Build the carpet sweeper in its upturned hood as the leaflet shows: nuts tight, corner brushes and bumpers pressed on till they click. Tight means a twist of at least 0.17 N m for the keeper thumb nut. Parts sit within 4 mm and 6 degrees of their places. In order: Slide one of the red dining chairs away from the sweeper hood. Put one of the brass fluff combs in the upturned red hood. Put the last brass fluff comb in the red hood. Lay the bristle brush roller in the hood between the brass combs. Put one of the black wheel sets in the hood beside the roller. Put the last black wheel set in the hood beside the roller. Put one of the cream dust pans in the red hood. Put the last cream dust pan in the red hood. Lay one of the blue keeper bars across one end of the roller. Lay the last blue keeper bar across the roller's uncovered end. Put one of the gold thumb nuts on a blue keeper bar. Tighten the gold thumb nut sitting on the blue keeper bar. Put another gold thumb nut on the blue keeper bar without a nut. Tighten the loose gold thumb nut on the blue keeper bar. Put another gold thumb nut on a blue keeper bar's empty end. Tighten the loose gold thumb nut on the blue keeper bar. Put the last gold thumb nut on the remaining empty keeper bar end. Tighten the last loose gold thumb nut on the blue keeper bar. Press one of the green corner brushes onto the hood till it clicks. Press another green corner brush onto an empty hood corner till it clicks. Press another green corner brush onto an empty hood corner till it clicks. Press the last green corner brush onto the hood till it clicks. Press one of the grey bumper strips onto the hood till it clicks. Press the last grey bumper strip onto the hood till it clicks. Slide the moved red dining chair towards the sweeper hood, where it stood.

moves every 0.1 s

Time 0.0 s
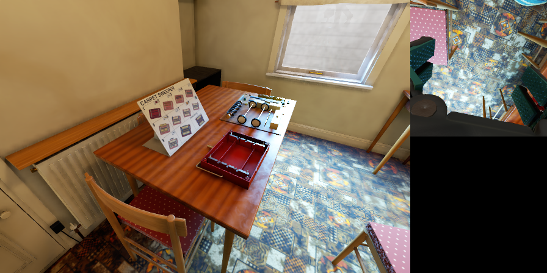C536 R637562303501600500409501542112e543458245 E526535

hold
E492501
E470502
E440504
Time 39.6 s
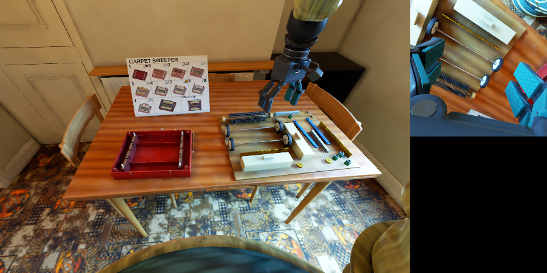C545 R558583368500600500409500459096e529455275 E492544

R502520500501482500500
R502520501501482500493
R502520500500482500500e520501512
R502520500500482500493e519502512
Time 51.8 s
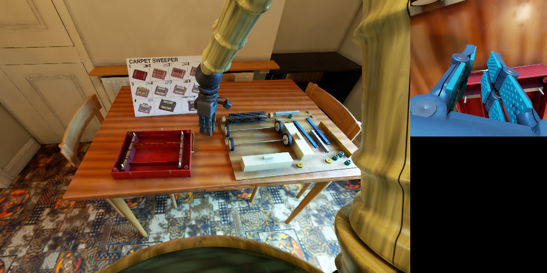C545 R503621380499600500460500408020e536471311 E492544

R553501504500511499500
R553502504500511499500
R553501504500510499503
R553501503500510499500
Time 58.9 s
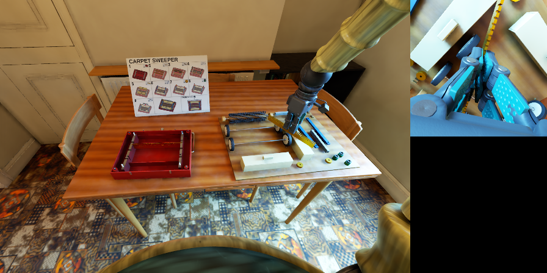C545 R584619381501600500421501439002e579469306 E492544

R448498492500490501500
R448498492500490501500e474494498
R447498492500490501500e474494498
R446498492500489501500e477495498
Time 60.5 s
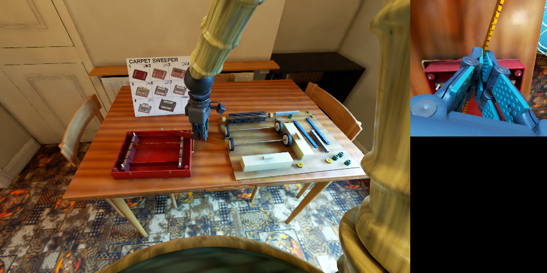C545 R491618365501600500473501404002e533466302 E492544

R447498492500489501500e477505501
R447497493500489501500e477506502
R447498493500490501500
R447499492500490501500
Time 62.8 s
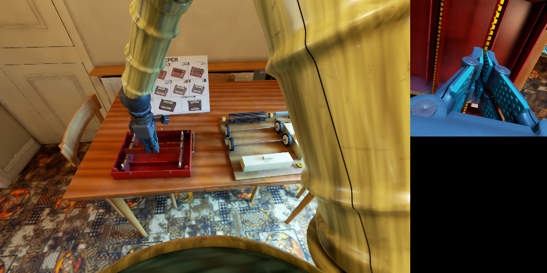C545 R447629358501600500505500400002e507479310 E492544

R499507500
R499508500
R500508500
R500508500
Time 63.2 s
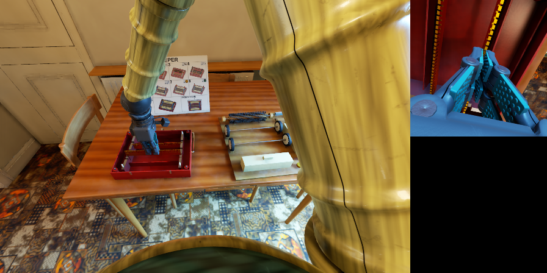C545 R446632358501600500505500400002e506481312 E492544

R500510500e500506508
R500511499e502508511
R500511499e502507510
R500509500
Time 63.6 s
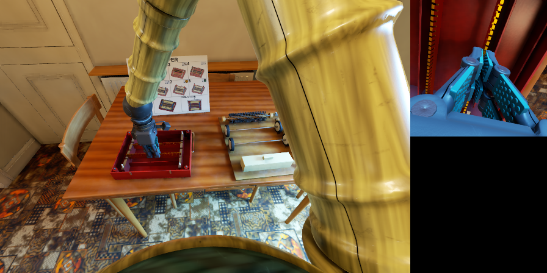C545 R446637358501600500505500400002e506483315 E492544

R500507500
R500505500
R500503499
hold
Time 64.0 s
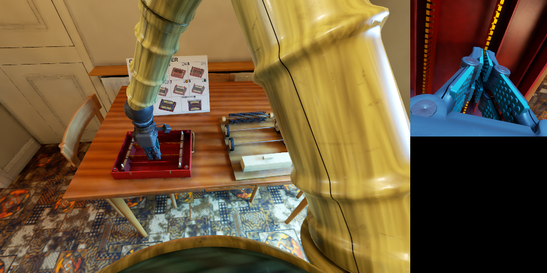C545 R446639358501600500505500400002e505485317 E492544

hold
hold
R500500500500500500510
R500500500500500500505
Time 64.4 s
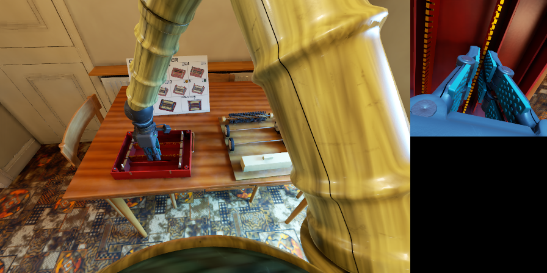C545 R446640358501600500505500400016e505485317 E492544

hold
hold
R500495500
R500487500
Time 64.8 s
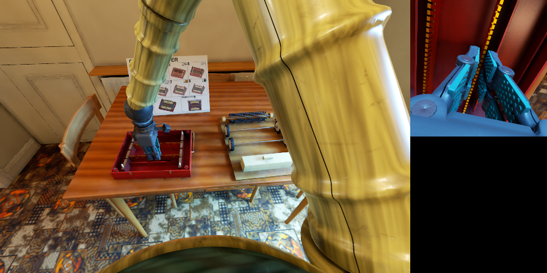C545 R446638358501600500505500400011e505485316 E492544

R501478500500500500503
R502469501
R510467506500500500509
R522472514
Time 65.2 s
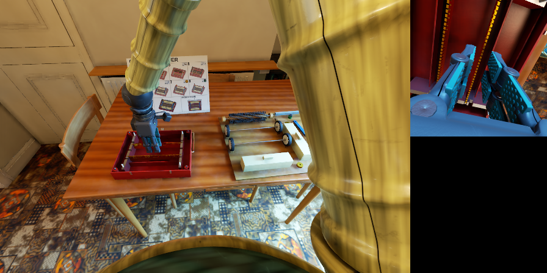C545 R450625360501600501505501400021e512478313 E492544

R534480521499499500505
R542489526
R545495528500499500506
R546498528
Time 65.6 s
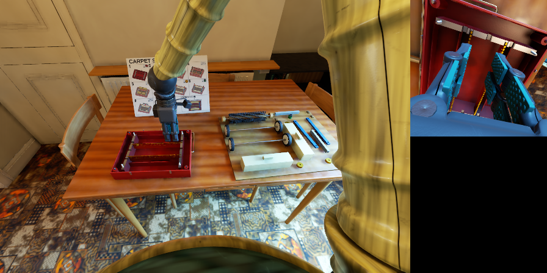C545 R468620372500600500507500400032e528476316 E492544

R545498528500499499506
R546499529
R546499529501499500506
R545498529
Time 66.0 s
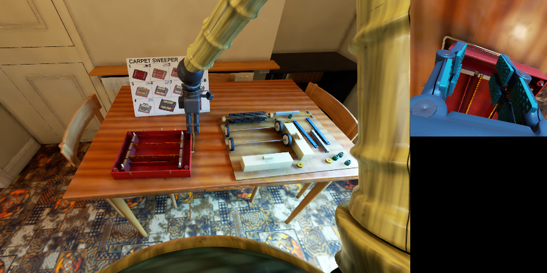C545 R488620385500600500508500400045e544477321 E492544

R545497528500499500506
R546498529
R546499529501500499506
R545498528501499499500
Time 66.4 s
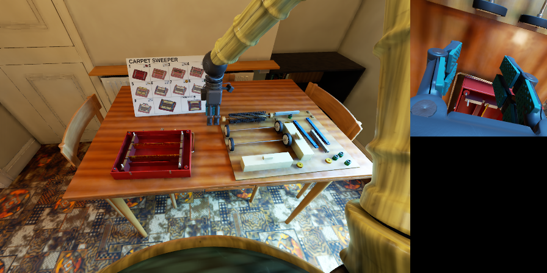C545 R508619398500600500509500400057e559480325 E492544

R545498528500499499506
R546498529
R546499529501499500505
R545498528
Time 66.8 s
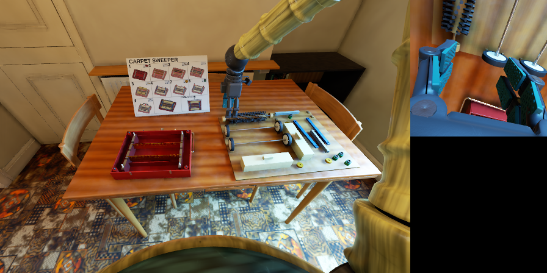C545 R528618411500600500511500401069e574485329 E492544

R545498528501499499505
R545499529
R542502526500500500505
R537505522
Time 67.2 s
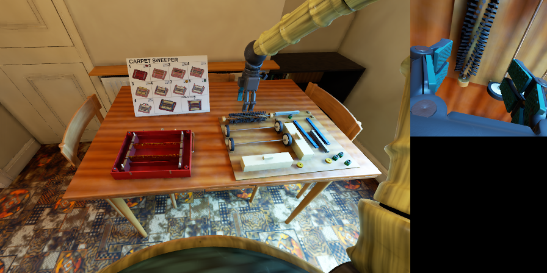C545 R547619423499600499512500401079e585491332 E492544

R526507516
R513509509501499499500
R504507503
R501503500
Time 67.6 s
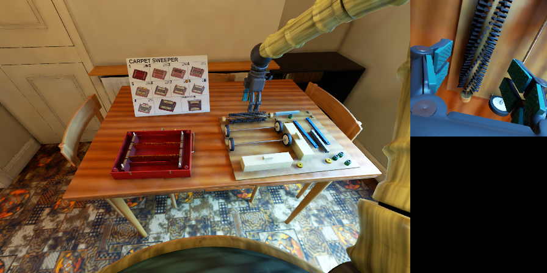C545 R553622427500600500512500401079e589496334 E492544

hold
hold
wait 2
R499499500
R498499500
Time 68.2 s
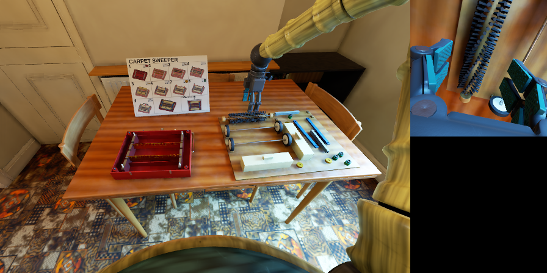C545 R553622427500600500512500401079e589496334 E492544

hold
hold
hold
R500507499500500500493
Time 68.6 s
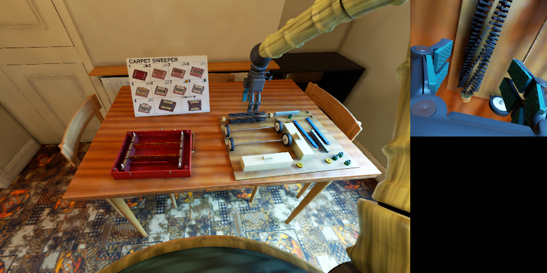C545 R552622427500600500512500401079e588496334 E492544

R501515499499500500484
R501520499
R501522499
R501521499
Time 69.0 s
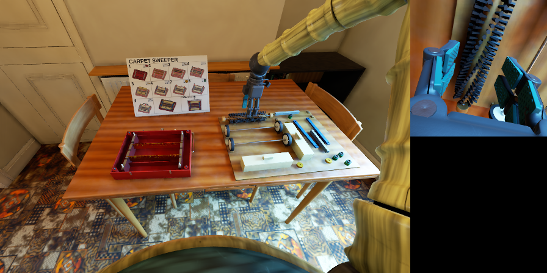C545 R553631426500600499512499401063e588499337 E492544

R500518499
R499515499
R499511500
R500506500
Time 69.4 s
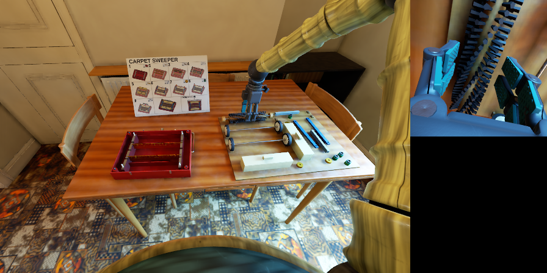C545 R553637426500600499513499401063e587502340 E492544

hold
hold
R500499500500500500460
R499500500500500500460
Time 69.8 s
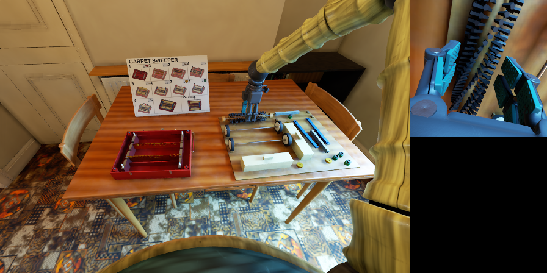C545 R553637426500600499513499401054e587503340 E492544

R499500500500500500460
R500500499500500500490
R500500499500500500490
R500500499500500500490
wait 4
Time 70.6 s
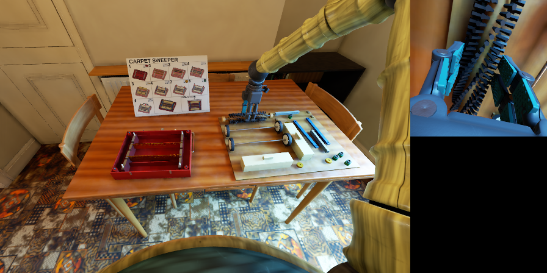C545 R553637426500600500513500401051e587502340 E492544

R500492500
R500482500
R499470500
R497463498
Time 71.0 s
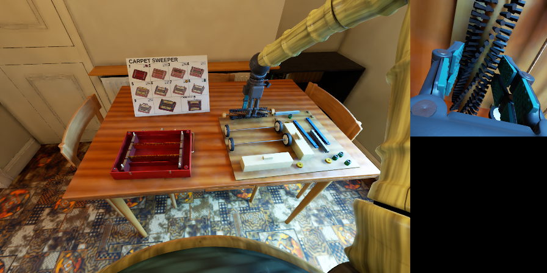C545 R553628426500600500513500401051e588499337 E492544

R488463493
R476469488500501500500
R463479482
R455488476
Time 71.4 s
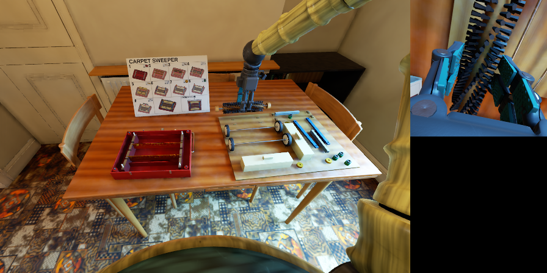C545 R541617420500600500512500401051e584490331 E492544

R452493474500501500500
R451496474
R451497474499501500500e473489495
R451498474499501500500
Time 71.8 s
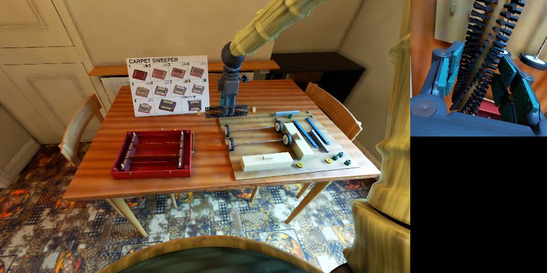C545 R520616408501600500510500400051e571484328 E492544

R451498474500501501500
R451498474500501501500
R451497473
R451497474
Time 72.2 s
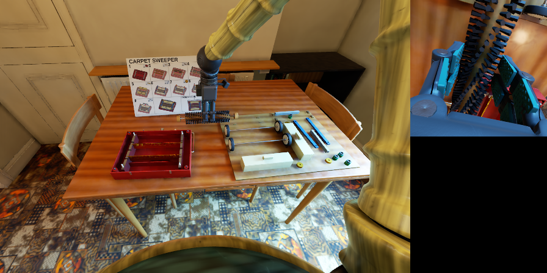C545 R498615396500600500509500400051e556479324 E492544

R452498474500501500500
R452498474
R451498474499501501500
R451497474499501501500
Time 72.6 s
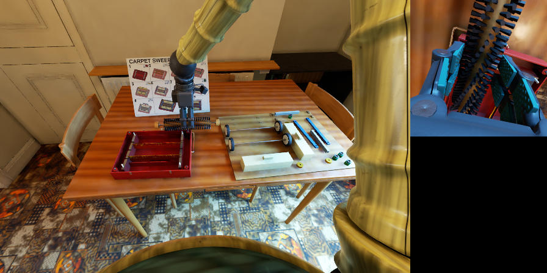C545 R477615384500600500507500400051e541477321 E492544

R452497474
R452498473500501500500
R452500474
R454504476500501501500
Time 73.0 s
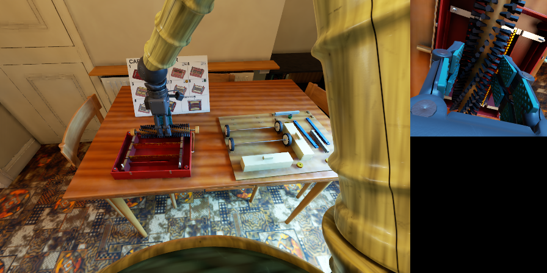C545 R456615373501600500506500400051e526476315 E492544

R462510480
R472516485
R485522491
R494525497
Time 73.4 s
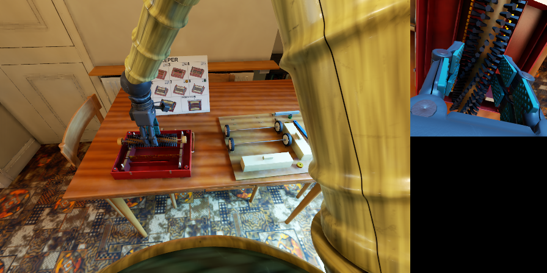C545 R446623367500600500505500400051e514479315 E492544

R499521499
R500515500
hold
R500501500
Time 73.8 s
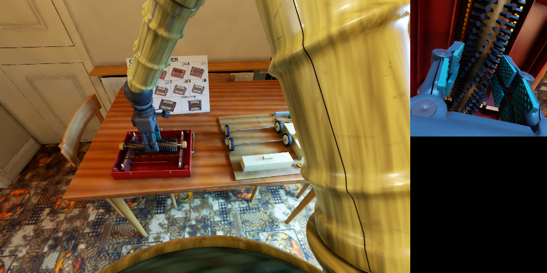C545 R446629367500600500505500400051e511482318 E492544

hold
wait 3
R501500500
hold
hold
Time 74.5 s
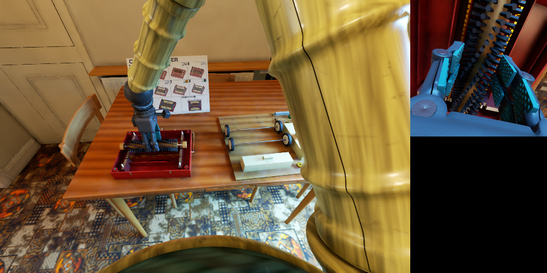C545 R446629367500600500505500400051e511483318 E492544

hold
R501502499500501500500
R502505499
R501508499
R500509500
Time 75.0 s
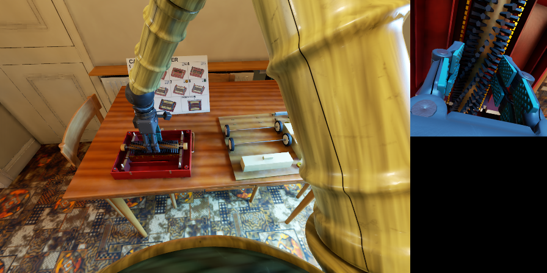C545 R446631367500600500504500400051e510483318 E492544

R500508500
R500506500
R500505500
R500505500
